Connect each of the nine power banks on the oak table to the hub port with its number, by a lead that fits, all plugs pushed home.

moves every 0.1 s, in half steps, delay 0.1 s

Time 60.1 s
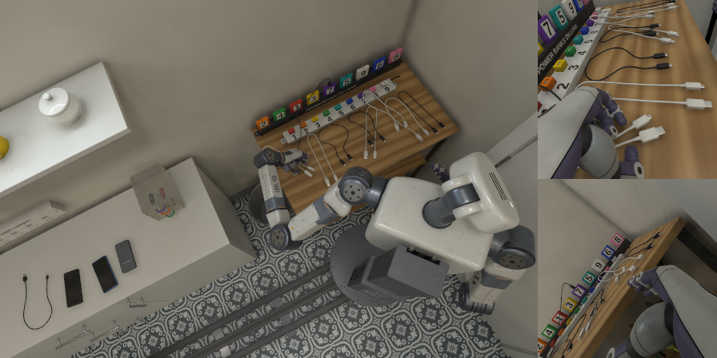C571 R616854360408498539539499592096t515488623i521606624m504606625r487607622l472604602e634837242 L486855376534590472436500423018t517477607i517433608m506456574r490460566l479461560e471813294

hold
hold
L501494486t500499500i500499500
L503488472t499505501i499494501
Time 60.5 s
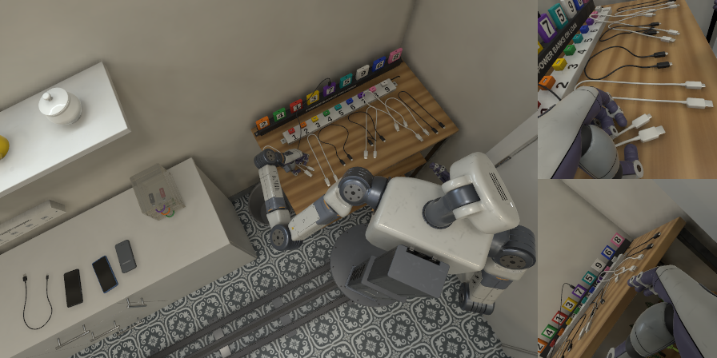C571 R616854360408498539539499592096t515488623i521606624m504606625r487607622l472604602e634837242 L486855376534590472437500423014t517474607i517434608m506456574r490460566l479461560e471813294

L502486462t499511502i498488502
L502486465500502500500t499512502i498488502
L502492477
hold
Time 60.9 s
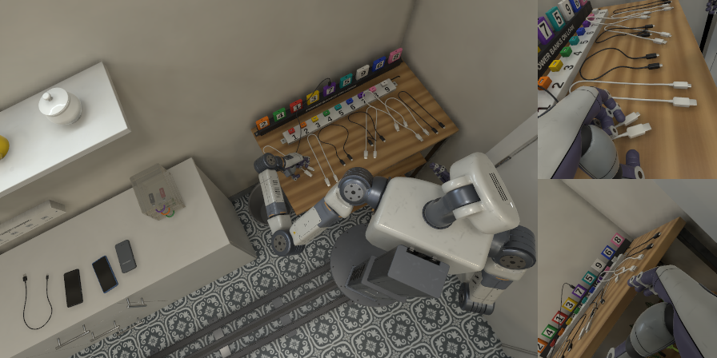C571 R616854360408498539539498592096t515488623i521606624m504606625r487607622l472604602e634837242 L486853370534590472437500423028t516483609i516423610m506456574r490460566l479461560e473811288

hold
L500500500
hold
hold
L502512496
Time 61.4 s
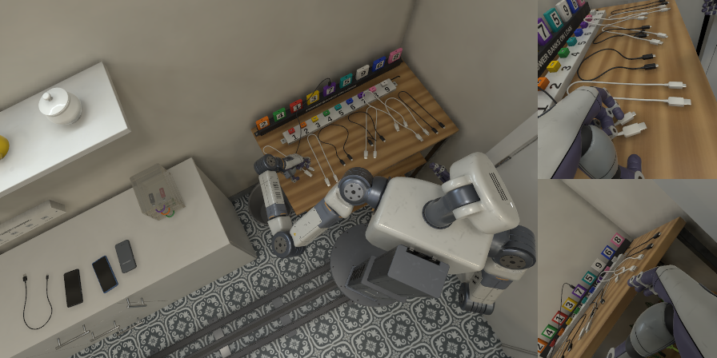C571 R616854360408498539539498592096t515488623i521606624m504606625r487607622l472604602e634837242 L486852369534590472436500423033t516486609i515420610m506456574r490460566l479461560e473811288

L505522493
L506530492
L506528492
L497522487
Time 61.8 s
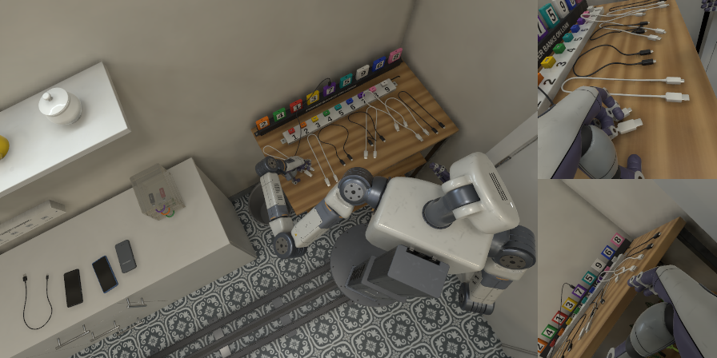C571 R616854360408498539539499592096t515488623i521606624m504606625r487607622l472604602e634837242 L487857368534590472436500423033t516486609i515420610m506456574r490460566l479461560e474812287

L489512480
L481506477
L480502475
L485502481
